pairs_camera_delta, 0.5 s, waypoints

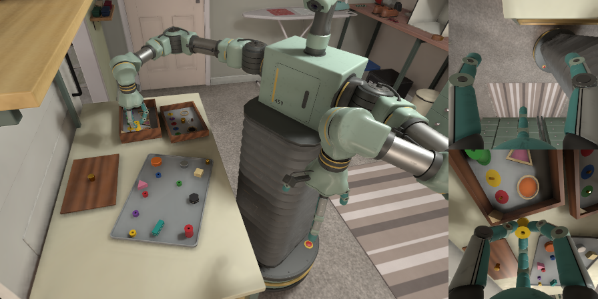R -370 -115 1109, -2 75 66, 85 36 -39, 21, tips 0 -19 146, 15 8 146, -17 10 146. L 219 139 643, -3 75 66, -69 -49 53, 142, tips 0 82 147, 71 -41 147, -71 -41 147. Base. Camera 764, 3 -75 -66

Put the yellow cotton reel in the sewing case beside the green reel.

R: position x=-63 y=-38 z=+76 rotation rx=+0.1 ry=+0.1 rz=+0.5 grip=-15 thumb thumb_x=+0 thumb_y=+10 thumb_z=-5 index index_x=-13 index_y=-7 index_z=-7 middle middle_x=+13 middle_y=-8 middle_z=-7 | L: position x=+0 y=+0 z=+0 | base forward=+0 left=+0 turn_left=+0.0
